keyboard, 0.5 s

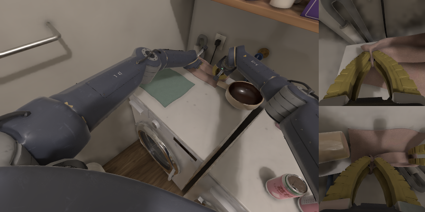R 363 592 715, 2 86 50, -67 -36 65, 5. L 253 587 833, 41 57 71, 73 26 -63, 2. Head 21 52. Camera 628, 0 79 62, 100 0 0

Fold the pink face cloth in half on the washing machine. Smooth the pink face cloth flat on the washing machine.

R> a14 f1 w11 i2 L> a17 f2 w8 j1
